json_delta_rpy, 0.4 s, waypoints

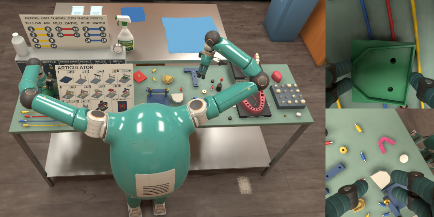R 292 -328 308, -1 0 -100, -80 60 1, 27, tips 0 -23 145, 12 21 146, -12 22 146. L 489 553 42, 0 0 -100, -94 34 0, 67, tips 0 44 145, 12 -40 146, -12 -40 146. Base. Camera -677 119 1387, 57 -14 -81, -17 -98 6

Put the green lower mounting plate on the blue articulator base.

{"right": {"position": {"x": 0.0, "y": -0.2, "z": 0.0}, "thumb": {"thumb_x": 0.0, "thumb_y": -0.8, "thumb_z": -0.1}, "index": {"index_x": 0.0, "index_y": 0.9, "index_z": -0.1}, "middle": {"middle_x": 0.0, "middle_y": 0.2, "middle_z": -0.2}}, "left": {"position": {"x": -26.5, "y": -3.7, "z": 22.8}, "rotation": {"roll": 0.0, "pitch": 0.0, "yaw": -7.8}, "grip": 0.42, "thumb": {"thumb_x": 0.0, "thumb_y": -15.0, "thumb_z": -1.0}, "index": {"index_x": 0.0, "index_y": 13.0, "index_z": -1.0}, "middle": {"middle_x": 0.0, "middle_y": 13.4, "middle_z": -0.9}}, "base": {"forward": -0.1, "left": 0.0, "turn_left": 0.0}}
